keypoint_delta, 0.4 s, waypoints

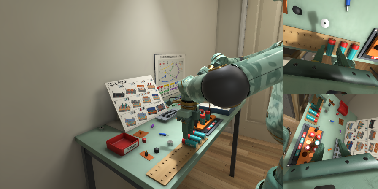R 315 182 859, -64 71 -29, -76 -61 20, 45. L 186 328 621, 0 100 0, 67 0 74, 39. Base. Camera 388, -1 22 97, 100 5 0

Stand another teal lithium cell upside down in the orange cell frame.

R501500500500499501500499500 L498511502498500497505501503 B500500500
